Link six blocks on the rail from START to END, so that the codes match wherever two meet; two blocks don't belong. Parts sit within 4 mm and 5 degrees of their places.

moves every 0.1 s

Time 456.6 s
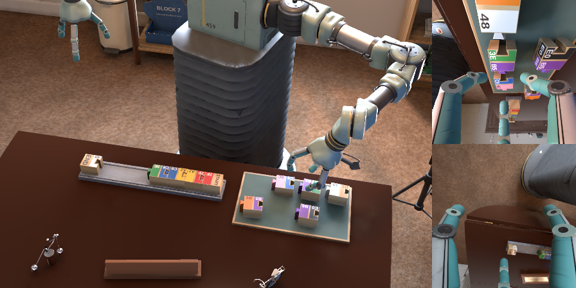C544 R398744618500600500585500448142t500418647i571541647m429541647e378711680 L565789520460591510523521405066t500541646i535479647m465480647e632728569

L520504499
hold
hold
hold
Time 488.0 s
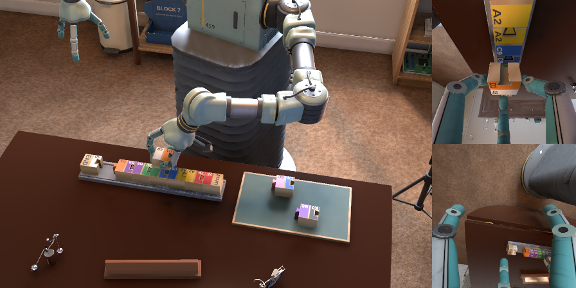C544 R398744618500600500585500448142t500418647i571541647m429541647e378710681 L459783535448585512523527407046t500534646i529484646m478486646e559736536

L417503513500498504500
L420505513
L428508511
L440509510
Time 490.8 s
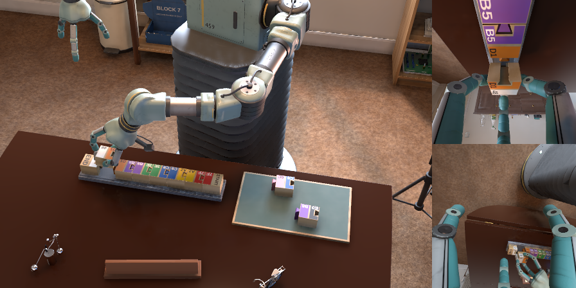C544 R397744618500600500585500448142t500418647i571541647m429541647e378710681 L421787540445583511524528407046t500535646i528484646m477486646e523740545

L502500500
L502502500
L502503501
L502504501
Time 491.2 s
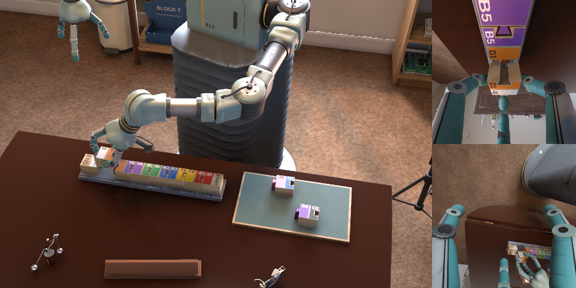C544 R397744618500600500585500448142t500418647i571541647m429541647e378710681 L421788540445583511524528407046t500535646i528484646m477486646e523740545

L502503501
L502502500
L502501500499501500500
hold
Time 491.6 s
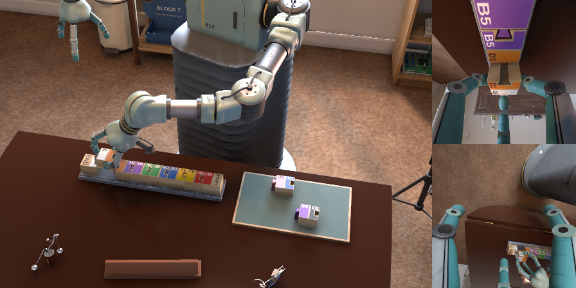C544 R397744618500600500585500448142t500418647i571541647m429541647e378710681 L421789540445583511523528407046t500535646i528484646m477486646e523741545

L502500501i486515493m505504497
L502499501500500498500
L501499502499500496500
L499500502499500493500
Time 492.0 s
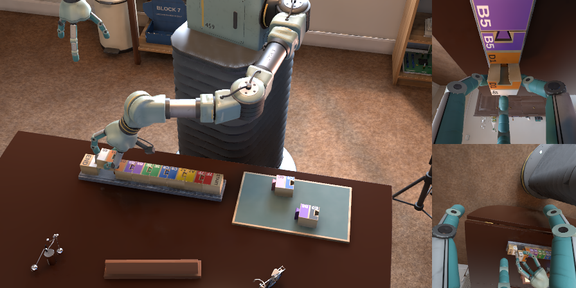C544 R397744618500600500585500448142t500418647i571541647m429541647e378710681 L421790540447584511523527407047t500535646i528484646m477486645e523740545

L498501502498500492500
L499503501
L500504501
hold
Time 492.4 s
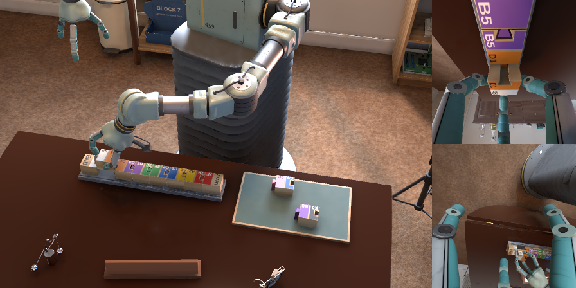C544 R397744618500600500585500448142t500418647i571541647m429541647e378710681 L420791540452587510525524406047t500535646i528484646m477486645e518738547

L502502500
hold
hold
hold
L502504500
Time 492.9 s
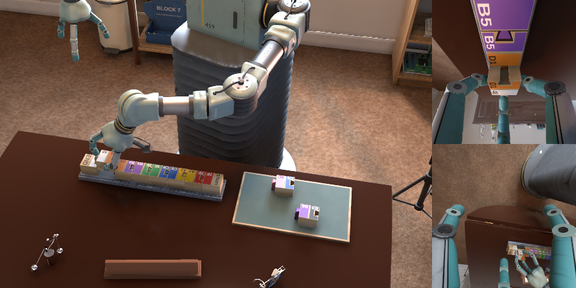C544 R397744618500600500585500448142t500418647i571541647m429541647e378710680 L421792540452587510525524406047t500534646i528484646m477486645e518738547

L501510500
L502515500t501486496i487515494m504505499
L501515500
L502513500
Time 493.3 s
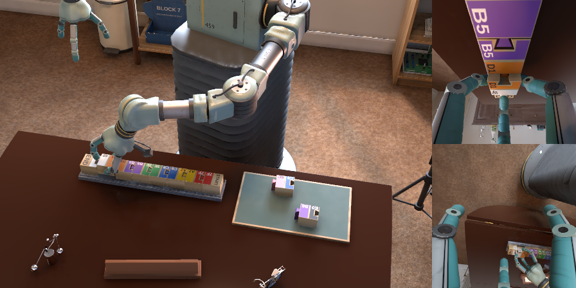C544 R397744618500600500585500448142t500418647i571541647m429541647e378710680 L421796540453587510525524406047t500534646i529484646m477487646e518741547

L501509500
L501506500
hold
hold
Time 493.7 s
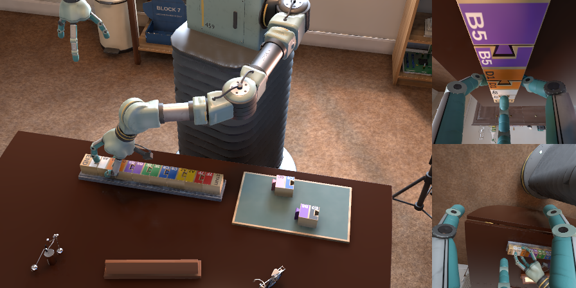C544 R397744618500600500585500448142t500418647i571541647m429541647e378710680 L420799540452587510525524406046t500534646i529484646m477487646e518743548

Lt501487496m505503498
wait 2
Lt500493498i493508497m502501499
L502498500t500500501i499500500m500501500
Lt500502500i501500500m499499500
L502496501t500503500i502499500m497499500
L502492501t500504499i503499500m496498500
L501485501t500507500i507497500m489494501
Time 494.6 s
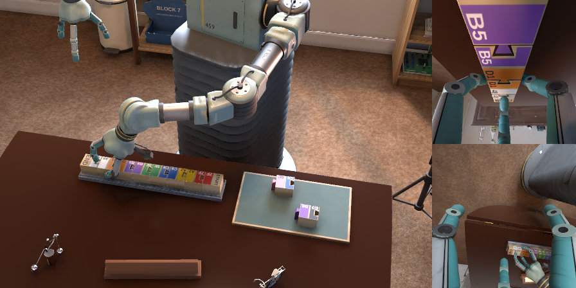C544 R397744618500600500585500448142t500418647i571541647m429541647e378710680 L421798540453588510525524406053t500538646i531481646m474486646e518742548

L502470501t500515500i514493500m482489501
L503455501m483490500
L506440500t500508500m489493500
L509432500
